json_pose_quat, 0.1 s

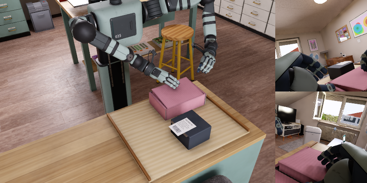R 485 78 980, 20 66 -72, 96 1 27, 50, tips 13 8 104, 18 70 105, 3 71 105, -10 70 102. L 504 219 1009, 28 -79 -55, -78 16 -61, 23, tips 13 -21 105, 17 -57 105, 3 -57 105, -11 -57 102. Base. Camera 1296 -503 1683, -72 34 -60, 47 88 -5
{"right": {"position": [0.485, 0.078, 0.980], "rotation": [0.159, -0.619, -0.691, -0.337], "gripper": 0.050, "thumb": [0.013, 0.008, 0.104], "index": [0.018, 0.070, 0.105], "middle": [0.003, 0.071, 0.105], "ring": [-0.010, 0.070, 0.102]}, "left": {"position": [0.504, 0.219, 1.009], "rotation": [0.096, 0.455, -0.754, 0.464], "gripper": 0.023, "thumb": [0.013, -0.021, 0.105], "index": [0.017, -0.057, 0.105], "middle": [0.003, -0.057, 0.105], "ring": [-0.011, -0.057, 0.102]}, "base": [0.000, 0.000, 0.000]}

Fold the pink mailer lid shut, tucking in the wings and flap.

{"right": {"position": [0.484, 0.079, 0.977], "rotation": [0.165, -0.621, -0.689, -0.335], "ring": [-0.011, 0.066, 0.102]}, "left": {"position": [0.505, 0.219, 1.010], "rotation": [0.098, 0.452, -0.758, 0.460], "index": [0.018, -0.057, 0.105], "middle": [0.003, -0.057, 0.106], "ring": [-0.010, -0.058, 0.102]}}
